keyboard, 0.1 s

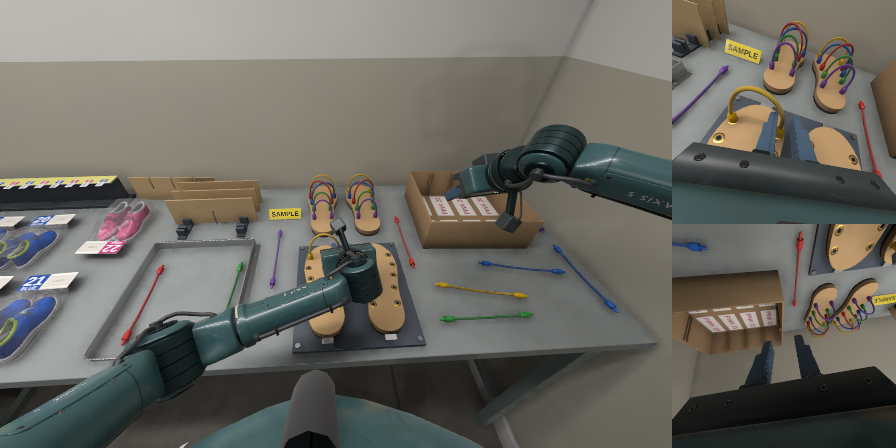R 265 322 466, -14 76 64, -98 -1 -20, 30. L 10 465 446, -16 50 85, 98 -1 19, 18. Base. Camera 539, 0 66 75, 100 0 0

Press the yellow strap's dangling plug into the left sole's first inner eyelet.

-
